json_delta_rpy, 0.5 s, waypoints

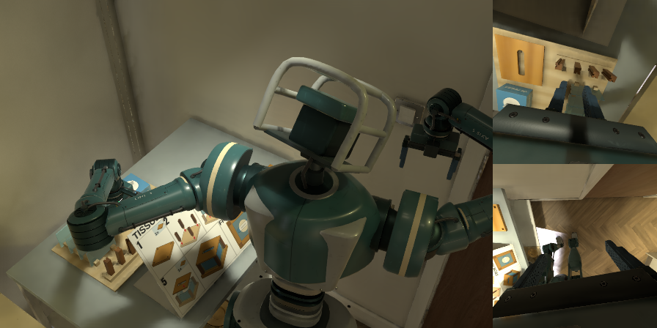R 361 -209 1132, 0 0 -100, 0 -100 0, 110. L 51 572 916, 0 0 -100, -98 19 0, 30. Base. Camera -733 -196 2117, 66 30 -69, 39 -92 -3

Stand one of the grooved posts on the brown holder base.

{"right": {"position": {"x": -0.1, "y": -0.1, "z": 0.4}}, "left": {"position": {"x": 38.4, "y": -23.8, "z": -45.0}, "rotation": {"roll": 0.4, "pitch": -0.3, "yaw": -0.4}}, "base": {"forward": -0.2, "left": 0.0, "turn_left": 0.0}}
